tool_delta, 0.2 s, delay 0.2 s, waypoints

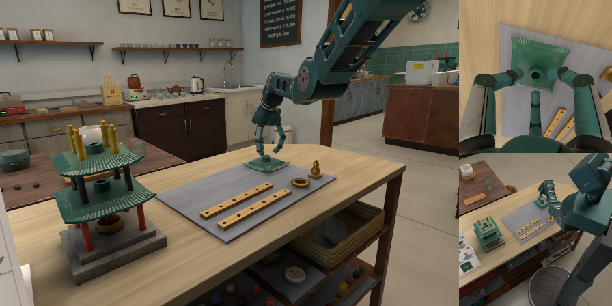R 121 287 936, 0 100 0, 42 0 -91, 48, tips 0 -32 152, 28 16 152, -28 16 153. Base. Camera 360, -1 30 95, 100 4 0

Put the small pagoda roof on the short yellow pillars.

R500500524500499500488t500506500i494496500m507496500 B500500500
